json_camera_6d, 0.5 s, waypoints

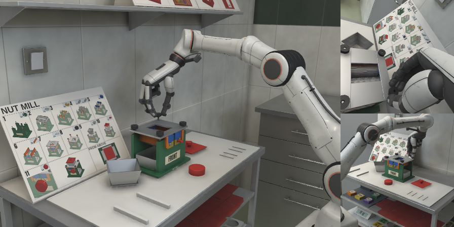R -46 -8 1304, -1 97 24, -96 6 -29, 17, tips 22 45 177, 34 83 178, 9 84 178, -14 61 80, -32 59 73. Base. Camera 530, 2 -96 -27
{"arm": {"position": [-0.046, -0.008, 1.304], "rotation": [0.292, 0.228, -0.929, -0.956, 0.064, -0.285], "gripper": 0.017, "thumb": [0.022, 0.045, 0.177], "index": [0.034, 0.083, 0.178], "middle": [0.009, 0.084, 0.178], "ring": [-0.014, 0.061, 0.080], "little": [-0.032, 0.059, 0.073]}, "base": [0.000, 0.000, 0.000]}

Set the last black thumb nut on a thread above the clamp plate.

{"arm": {"position": [-0.045, -0.006, 1.303], "rotation": [0.095, 0.235, -0.967, -0.995, 0.013, -0.094], "gripper": 0.002, "thumb": [0.023, 0.057, 0.174], "index": [0.033, 0.077, 0.177], "middle": [0.009, 0.079, 0.176], "ring": [-0.015, 0.061, 0.079], "little": [-0.031, 0.059, 0.073]}, "base": [0.000, 0.000, 0.000]}
